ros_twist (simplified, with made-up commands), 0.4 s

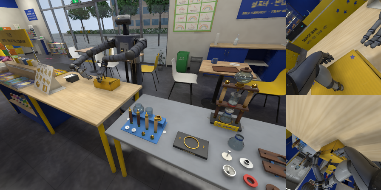R 549 -220 942, -16 96 21, -3 20 -98, 96, tips 15 -12 123, 21 106 124, 4 106 125, -12 106 122, -28 104 102. L 524 -61 884, -1 0 -100, -100 -1 1, 87, tips 15 6 124, 21 -96 125, 3 -97 125, -13 -97 122, -28 -97 106. Base. Camera 1393 918 1394, -76 -41 -51, -46 89 -4

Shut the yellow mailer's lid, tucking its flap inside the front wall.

right_twist: {linear: {x: 0.000, y: 0.000, z: 0.000}, angular: {x: 0.00, y: 0.00, z: 0.00}}
right_gripper: {position: 0.096}
right_thumb: {thumb_x: 0.000, thumb_y: 0.000, thumb_z: 0.000}
right_index: {index_x: 0.000, index_y: 0.000, index_z: 0.000}
right_middle: {middle_x: 0.000, middle_y: 0.000, middle_z: 0.000}
right_ring: {ring_x: 0.000, ring_y: 0.000, ring_z: 0.000}
right_little: {little_x: 0.000, little_y: 0.000, little_z: 0.000}
left_twist: {linear: {x: 0.004, y: 0.000, z: -0.007}, angular: {x: -0.01, y: -0.16, z: 0.00}}
left_gripper: {position: 0.073}
left_thumb: {thumb_x: 0.000, thumb_y: -0.007, thumb_z: 0.001}
left_index: {index_x: 0.000, index_y: 0.000, index_z: 0.000}
left_middle: {middle_x: 0.000, middle_y: 0.000, middle_z: 0.000}
left_ring: {ring_x: 0.002, ring_y: 0.001, ring_z: 0.000}
left_little: {little_x: 0.000, little_y: 0.000, little_z: 0.000}
cmd_vel: {linear: {x: 0.000, y: 0.000}, angular: {z: 0.000}}
